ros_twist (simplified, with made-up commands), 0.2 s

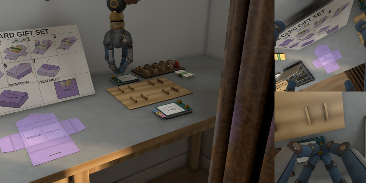R 793 -91 72, -1 0 -100, 83 56 -1, 10, tips 0 -15 178, 15 0 179, 0 15 178, -15 0 179. L 774 242 405, 4 -2 -100, 32 -95 3, 195, tips 0 110 179, 110 0 179, 0 -110 179, -110 0 179. Camera -255 396 470, 80 -44 -40, -48 -87 0

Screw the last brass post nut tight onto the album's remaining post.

right_twist: {linear: {x: -0.001, y: 0.001, z: 0.002}, angular: {x: 0.01, y: -0.01, z: 0.02}}
right_gripper: {position: 0.000}
right_thumb: {thumb_x: 0.000, thumb_y: 0.000, thumb_z: 0.000}
right_index: {index_x: 0.000, index_y: 0.000, index_z: 0.000}
right_middle: {middle_x: 0.000, middle_y: 0.000, middle_z: 0.000}
right_ring: {ring_x: 0.000, ring_y: 0.000, ring_z: 0.000}
left_twist: {linear: {x: -0.004, y: -0.003, z: 0.003}, angular: {x: 0.00, y: 0.00, z: 0.00}}
left_gripper: {position: 0.195}
left_thumb: {thumb_x: 0.000, thumb_y: 0.000, thumb_z: 0.000}
left_index: {index_x: 0.000, index_y: 0.000, index_z: 0.000}
left_middle: {middle_x: 0.000, middle_y: 0.000, middle_z: 0.000}
left_ring: {ring_x: 0.000, ring_y: 0.000, ring_z: 0.000}
